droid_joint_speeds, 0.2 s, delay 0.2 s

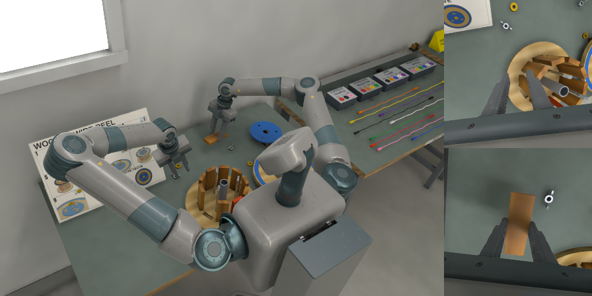R joints 99 33 -113 78 -68 69 -66, 701 -205 921, -4 18 -98, -97 -25 0, 41. L joints 123 36 -120 125 108 -50 75, 495 87 1038, 6 -31 -95, -6 -95 30, 35. Torso joints 699. Base. Camera -363 559 2115, 57 -43 -69, -54 -84 8

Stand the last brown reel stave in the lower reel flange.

[-0.18, 0.30, 0.34, 0.57, 0.44, -0.34, 0.02, 0.77, -0.15, -0.10, -0.03, -0.08, -0.45, 0.67, 0.71, 0.73, 0.002, 0.000, 0.000, 0.00]
